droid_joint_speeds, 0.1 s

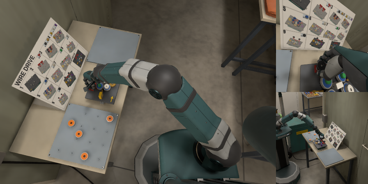R joints -54 50 87 11 21, 420 544 948, -21 7 -97, 79 60 -13, 20, tips 9 30 123, 25 64 126, 7 64 124. Torso joints 728. Base. Camera 13 329 1827, 39 -5 -92, -1 -100 5

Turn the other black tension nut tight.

[0.02, 0.00, 0.04, -0.05, 0.29, 0.95, 0.000, 0.000, 0.000, -0.009, -0.010, -0.008, 0.000, 0.000, 0.000, 0.000, 0.000, 0.000, 0.00]
